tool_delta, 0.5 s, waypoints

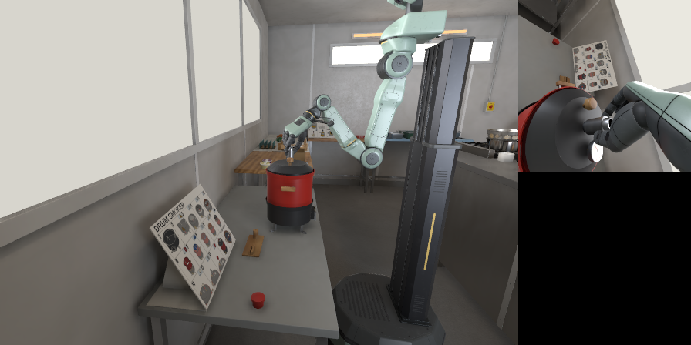R 149 216 1226, -23 93 30, -80 0 -60, 14, tips 20 33 149, 21 80 150, 8 54 76, -13 52 68. Base. Camera 597, 0 25 97, 100 0 0

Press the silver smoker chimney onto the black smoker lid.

R503500508500500500487t503527492i505472490m500500500r500500500 B500500500
